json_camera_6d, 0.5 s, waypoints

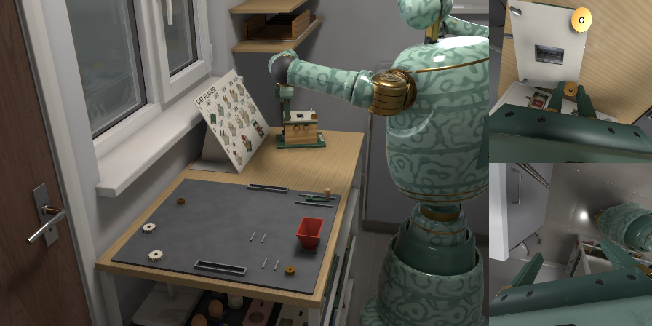R 764 -365 2006, 4 90 43, 21 41 -89, 110. L 163 -180 1867, 5 90 43, -11 43 -90, 24. Base. Camera 772, -5 -90 -43
{"right": {"position": [0.764, -0.365, 2.006], "rotation": [0.977, -0.127, 0.170, 0.208, 0.411, -0.888], "gripper": 0.110}, "left": {"position": [0.163, -0.180, 1.867], "rotation": [0.993, 0.003, -0.118, -0.107, 0.431, -0.896], "gripper": 0.024}, "base": [0.000, 0.000, 0.000]}

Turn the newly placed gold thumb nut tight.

{"right": {"position": [0.764, -0.365, 2.006], "rotation": [0.977, -0.127, 0.170, 0.208, 0.411, -0.888], "gripper": 0.110}, "left": {"position": [0.164, -0.179, 1.867], "rotation": [0.869, 0.175, -0.463, -0.493, 0.396, -0.775], "gripper": 0.000}, "base": [0.000, 0.000, 0.000]}
